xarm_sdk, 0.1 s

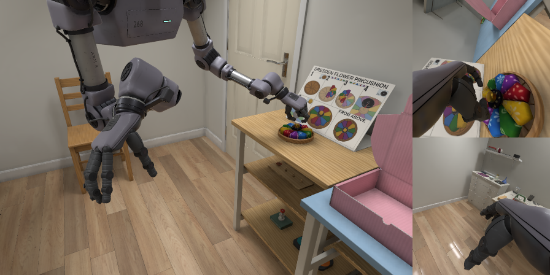R 339 -371 254, 34 -12 -93, -6 -99 10, 96, tips 15 -12 123, 26 105 124, 5 106 125, -16 106 122, -40 102 103. L 419 523 76, 22 29 -93, -97 15 -19, 15, tips 16 -25 109, 23 -68 110, 5 -43 74, -11 -40 66, -27 -37 59. Base. Camera 706 -634 566, -51 73 -45, 83 56 -1
right.set_servo_cartesian([339.5, -370.6, 254.5, 173.7, -20.0, -1.1])
right.set_gripper_position(850)
right.move_thumb(15.0, -12.0, 123.1)
right.move_index(25.9, 105.4, 124.4)
right.move_middle(5.0, 106.3, 125.3)
right.move_ring(-16.1, 106.2, 121.7)
right.move_little(-39.7, 102.0, 103.2)
left.set_servo_cartesian([419.0, 523.5, 76.5, -168.8, 18.4, -94.9])
left.set_gripper_position(137)
left.move_thumb(15.6, -25.2, 108.8)
left.move_index(22.8, -68.1, 110.2)
left.move_middle(5.0, -43.1, 73.6)
left.move_ring(-11.3, -40.0, 65.7)
left.move_little(-27.0, -37.3, 59.2)
base.move(0.0, 0.0, 0.0)

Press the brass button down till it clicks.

right.set_servo_cartesian([339.6, -370.5, 254.5, 173.7, -20.0, -1.1])
left.set_servo_cartesian([419.5, 523.1, 83.3, -165.3, 14.9, -86.0])
left.set_gripper_position(138)
left.move_thumb(15.2, -24.5, 108.8)
left.move_index(22.3, -67.8, 110.1)
left.move_middle(5.0, -43.1, 74.6)
left.move_ring(-11.4, -40.0, 65.4)
left.move_little(-27.3, -37.4, 58.8)
base.move(-0.1, -0.1, 0.0)
